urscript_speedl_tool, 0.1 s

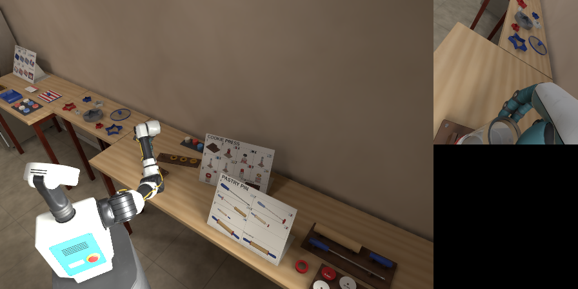R -476 1154 1380, 0 100 0, -65 0 76, 44, tips 15 16 124, 23 75 125, 5 76 125, -10 40 59, -21 41 54. Base. Camera 1380, -4 64 77, 100 6 0

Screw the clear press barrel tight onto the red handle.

speedl(in_tool([-0.006, -0.003, 0.001, -0.03, 0.01, 1.92]), a=5)
rq_move(177)
set_thumb([0.000, 0.000, 0.000])
set_index([0.000, 0.000, 0.000])
set_middle([0.000, 0.000, 0.000])
set_ring([0.000, 0.000, 0.000])
set_little([0.000, 0.000, 0.000])
set_base([0.000, 0.000, 0.00])
